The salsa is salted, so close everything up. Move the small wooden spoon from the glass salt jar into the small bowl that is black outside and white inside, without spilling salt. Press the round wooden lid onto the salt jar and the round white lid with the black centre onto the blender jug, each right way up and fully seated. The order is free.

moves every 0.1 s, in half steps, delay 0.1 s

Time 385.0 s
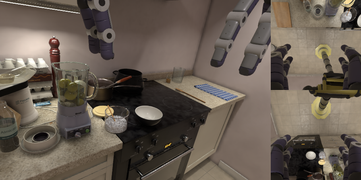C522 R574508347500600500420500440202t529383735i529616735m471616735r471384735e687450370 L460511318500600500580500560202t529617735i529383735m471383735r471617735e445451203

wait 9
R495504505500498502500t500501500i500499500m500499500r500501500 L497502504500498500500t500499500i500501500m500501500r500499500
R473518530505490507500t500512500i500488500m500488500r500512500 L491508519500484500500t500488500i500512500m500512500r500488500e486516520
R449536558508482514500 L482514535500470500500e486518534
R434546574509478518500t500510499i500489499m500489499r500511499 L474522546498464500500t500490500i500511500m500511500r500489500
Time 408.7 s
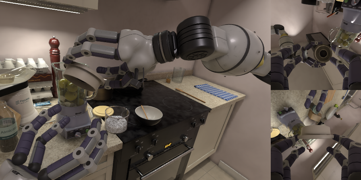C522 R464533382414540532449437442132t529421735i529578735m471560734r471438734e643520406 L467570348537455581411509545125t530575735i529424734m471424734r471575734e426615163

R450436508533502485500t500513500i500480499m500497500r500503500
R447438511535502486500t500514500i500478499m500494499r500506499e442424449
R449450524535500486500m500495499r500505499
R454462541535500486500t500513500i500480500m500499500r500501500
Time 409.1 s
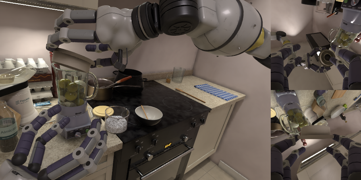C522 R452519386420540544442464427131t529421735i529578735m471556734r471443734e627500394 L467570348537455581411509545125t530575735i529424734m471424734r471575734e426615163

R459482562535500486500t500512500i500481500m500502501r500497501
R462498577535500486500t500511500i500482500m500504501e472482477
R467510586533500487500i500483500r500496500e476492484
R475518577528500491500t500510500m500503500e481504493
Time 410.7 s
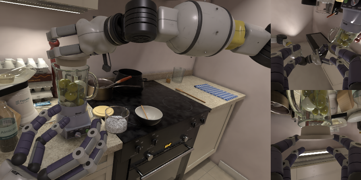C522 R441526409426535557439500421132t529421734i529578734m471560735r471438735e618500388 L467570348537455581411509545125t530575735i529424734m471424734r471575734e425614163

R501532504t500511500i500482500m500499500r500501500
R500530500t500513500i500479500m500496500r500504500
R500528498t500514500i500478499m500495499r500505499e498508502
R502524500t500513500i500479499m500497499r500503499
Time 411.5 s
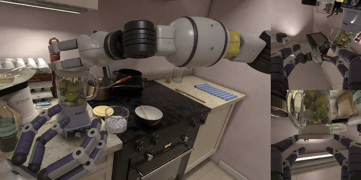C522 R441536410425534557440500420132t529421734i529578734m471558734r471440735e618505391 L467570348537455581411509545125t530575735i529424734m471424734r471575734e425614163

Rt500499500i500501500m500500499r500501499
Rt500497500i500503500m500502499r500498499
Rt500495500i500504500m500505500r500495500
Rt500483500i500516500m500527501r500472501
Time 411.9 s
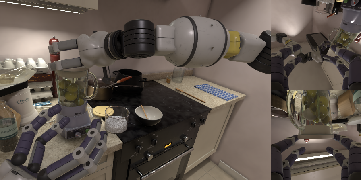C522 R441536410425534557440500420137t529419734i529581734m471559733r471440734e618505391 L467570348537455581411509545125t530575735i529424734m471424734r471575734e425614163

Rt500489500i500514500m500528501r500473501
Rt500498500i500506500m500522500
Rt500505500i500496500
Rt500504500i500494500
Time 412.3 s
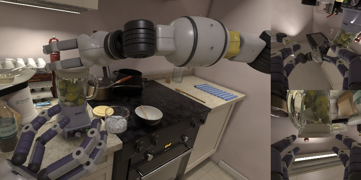C522 R441536410425534557440500420159t529409734i529593735m471587735r471413735e618505391 L467570348537455581411509545125t530575735i529424734m471424734r471575734e425614163

Rt500502500r500499500
hold
hold
hold
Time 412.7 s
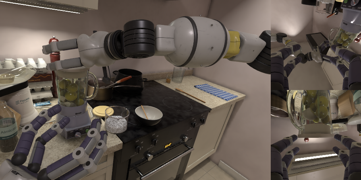C522 R441536410425534557440500420152t529412734i529589735m471588735r471412735e618505391 L467570348537455581411509545125t530575735i529424734m471424734r471575734e425614163

hold
hold
R498482502500502500500
R495468503498502500500t500505500i500494500m500494500r500505500
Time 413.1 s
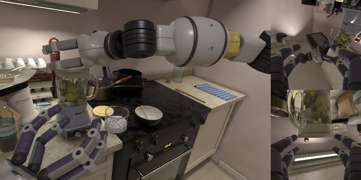C522 R441534410425534557439500420151t529412734i529589735m471588735r471412735e618504390 L467571348537455581411509545125t530575735i529424734m471424734r471575734e425614163

R496474499t500511500i500488500m500488500r500511500
Rt500511500i500488500m500488500r500512500
R500500500t500508500i500488500m500488500r500512500
Rt500504500i500488500m500488500r500512500
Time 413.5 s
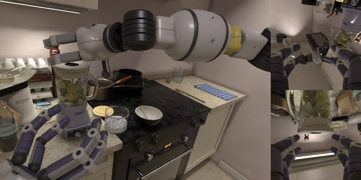C522 R440531410426535557439500421129t529423734i529577734m471577734r471423735e618503389 L467570348537455581411509545125t530575735i529424734m471424734r471575734e425614163

Rt500504500i500488500m500488500r500512500
Rt500506500i500489500m500489500r500511500
R500500502t500508500i500495500m500495500r500505500
Rt500511500i500496500m500496500r500504500
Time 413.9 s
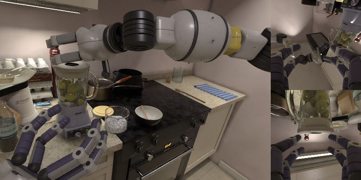C522 R440531410426535557439500421108t529429734i529563734m471563734r471437735e618503389 L467570348537455581411509545125t530575735i529424734m471424734r471575734e425614163

Rt500504500i500493499m500493499r500507499
Rt500515499i500473496m500473496r500527496
Rt500505500i500494500m500494500r500506500
R500502500t500501500i500508501m500508501r500492501
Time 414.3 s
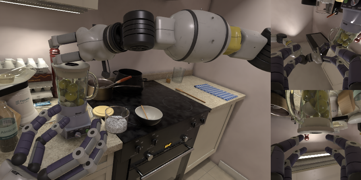C522 R440531411426535557439500421078t529443734i529546732m471546732r471453733e618503390 L467570348537455581411509545125t530575735i529424734m471424734r471575734e425614163

R500512500
R500522500
R500528500
R500536500e497510504
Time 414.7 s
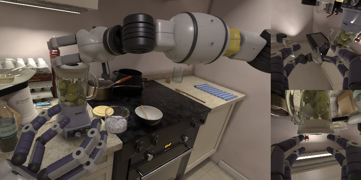C522 R440533410425534557439500421093t529440734i529559734m471559734r471440734e618504390 L467570348537455581411509545125t530575735i529424734m471424734r471575734e425614163

R498546500e495514503
R498556500i500503501e495516503
R498556502
R496556501t503499501
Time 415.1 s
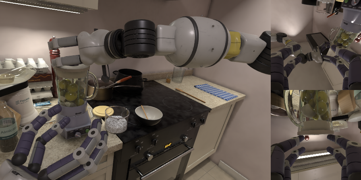C522 R441533410424531558439498421093t527440734i529559734m471560734r471440734e618505391 L467570348537455581411509545125t530575735i529424734m471424734r471575734e425614163

Rt503498501i500504501
Rt504498501
hold
Rt505498500i500505501
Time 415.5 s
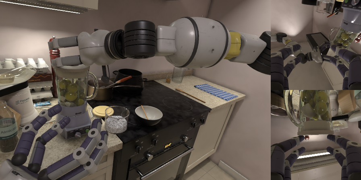C522 R441533410424530558439498421093t528441735i529559734m471560734r471440734e618506391 L467570348537455581411509545125t530575735i529424734m471424734r471575734e425614163

Ri500505502
R495546503t505497500
R495536503i500506502
R495526503
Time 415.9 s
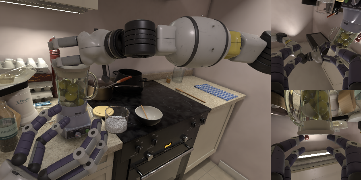C522 R441533410424531558439499421093t529441734i529559735m471560734r471440734e618505391 L467570348537455581411509545125t530575735i529424734m471424734r471575734e425614163

R496518501
R496508501i500507501
R498498502
R498490500t502497501
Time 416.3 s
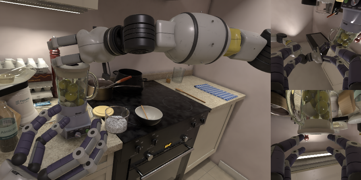C522 R440532410425534557440501420097t532440734i529562736m471560734r471440734e618504390 L467570348537455581411509545125t530575735i529424734m471424734r471575734e425614163

R505478497t501490500i500505499m500507500r500494500
R528460478t499480500i500514499m500519500r500482500e522468500
R553448463t497483499i500515499m500519500r500481500e542454503
R565450467498500498500t497491500i500511499
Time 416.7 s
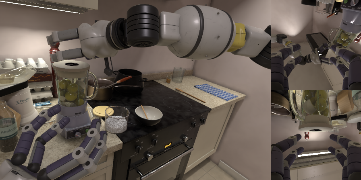C522 R444526407425534557439500421124t532424735i529573735m471572735r471429735e620500390 L467571348537455581411509545125t530575735i529424734m471424734r471575734e425614163

R563468491495500493500
R556490530490498486500i500501500
R551508559487498483500
R549518582485496481500e547502520
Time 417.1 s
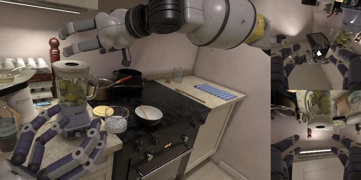C522 R457521408427541555440501420136t530420735i529581734m471580734r471420734e631494392 L467570348537455581411509545125t530575735i529424734m471424734r471575734e425614162

R547526589485496479500e542504517
R547524589485496479500e534508516
R546526587485498479500e524514514
R539532582487498482500e510516512
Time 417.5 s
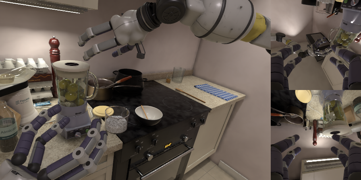C522 R469527429434558547443501418135t530420735i529580735m471580734r471420734e641496397 L467570348537455581411509545125t530575735i529424734m471424734r471575734e425614163

R532540575487500482500
R523550567487500482500
R512556557489500482500
R502566547489500482500
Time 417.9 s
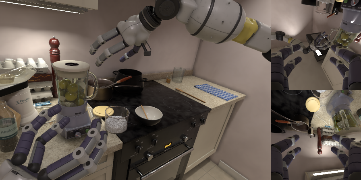C522 R474536442441570540445500417135t530420735i529580735m471580734r471420734e640500399 L467570348537455581411509545125t530575735i529424734m471424734r471575734e425614163

R494574537489500482500
R483584528491500482500e440530485
R474592520493500485500e430532482
R471596515493500485500e427536477
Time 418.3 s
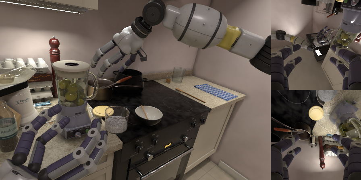C522 R473554449450581531447500415135t530420735i529580735m471580734r471420734e629508398 L467570348537455581411509545125t530575735i529424734m471424734r471575734e426614163

R469596515493500485500
R471596513493500485500
R472592511494500487500
R476586510496502489500
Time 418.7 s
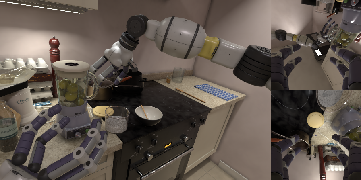C522 R467575452459588523448498414135t530420735i529580735m471580734r471420734e612517391 L467570348537455581411509545125t530575735i529424734m471424734r471575734e426615163

R483578507499502492500
R491570505e477528492
R495564503504502499500
R500562500
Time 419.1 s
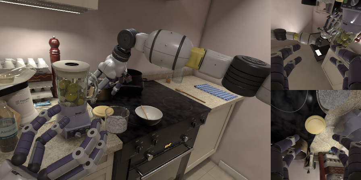C522 R464591453464591521448499414135t530420735i529580735m471580734r471420734e601527385 L467571348537455581411509545125t530575735i529424734m471424734r471575734e426615163

R498556500
R500534500
R500510500500500500500 L500500500
hold
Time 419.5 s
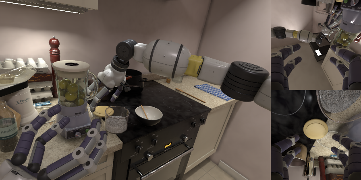C522 R464601453464591522448500415135t530420735i529580735m471580734r471420734e602532387 L467571348537455581411509545125t530575735i529424734m471424734r471575734e425615163

hold
R500522500t500501500i500499500m500499500r500501500
R500544502
R500548502
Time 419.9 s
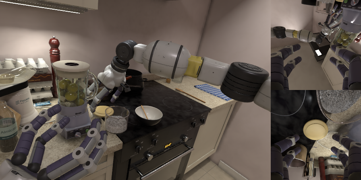C522 R464604453464591522448500415135t530420735i529580735m471580734r471420734e602533387 L467570348537455581411509545125t530575735i529424734m471424734r471575734e425615163

R500538502
R500530498e499510504
R500526498e499506504
R500518500
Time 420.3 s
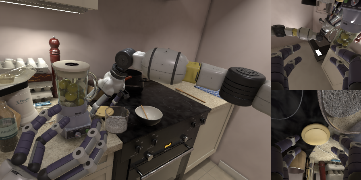C522 R464611453464591522448500415133t530420735i529579734m471579734r471421734e602537388 L467570348537455581411509545125t530575735i529424734m471424734r471575734e425614163

hold
Rt500511500i500487500m500487500r500512500
hold
Rt500511500i500499501m500488500r500512500
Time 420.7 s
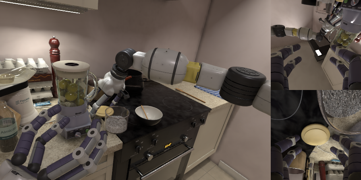C522 R464611453464591521448499415129t529424735i529579734m471572734r471427734e603537388 L467570348537455581411509545125t530575735i529424734m471424734r471575734e426614163

Rt500507500i500500501r500505500
Rt500506500m500497500r500504500
Rt501500500i500493501m500497500r500503500
Rt501504500i500486501m500490500r500510500
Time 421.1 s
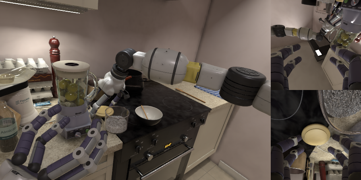C522 R464611453464591521448499415124t529431734i529580734m471565734r471435734e603537388 L467570348537455581411509545125t530575735i529424734m471424734r471575734e425614163

Rt500509500i500479500m500484499r500515499
Rt500513499i500476499m500483498r500517498
Rt500514499i500474499m500486498r500514498
Rt501500500i500489500m500514501r500487501
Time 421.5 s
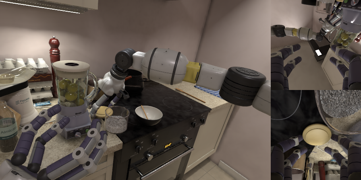C522 R464611452464591521448499415111t529437734i529573734m471546733r471453733e602537388 L467570348537455581411509545125t530575735i529424734m471424734r471575734e426614163

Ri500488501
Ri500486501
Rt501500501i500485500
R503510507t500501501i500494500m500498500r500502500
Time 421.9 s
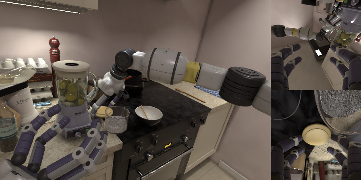C522 R463611452464591521448499415112t529435734i529572735m471563734r471437734e602537388 L467570348537455581411509545125t530575735i529424734m471424734r471575734e426614163

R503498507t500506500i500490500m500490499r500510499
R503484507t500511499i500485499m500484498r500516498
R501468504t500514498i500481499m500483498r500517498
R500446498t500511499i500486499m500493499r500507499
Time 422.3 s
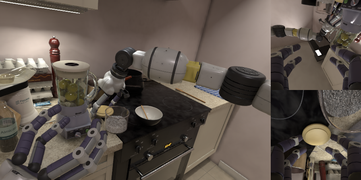C522 R464610453464591522448500415110t529436735i529571735m471551733r471449733e602537388 L467571349537455581411509545125t530575735i529424734m471424734r471575734e425614163

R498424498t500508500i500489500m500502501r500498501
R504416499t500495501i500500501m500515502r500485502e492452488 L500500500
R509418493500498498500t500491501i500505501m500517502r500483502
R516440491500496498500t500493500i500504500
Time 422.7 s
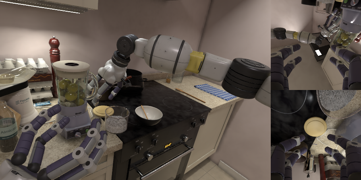C522 R465593453464591522448500415094t529442735i529561735m471555734r471445734e602529387 L467570348537455581411509545125t530575735i529424734m471424734r471575734e425614163

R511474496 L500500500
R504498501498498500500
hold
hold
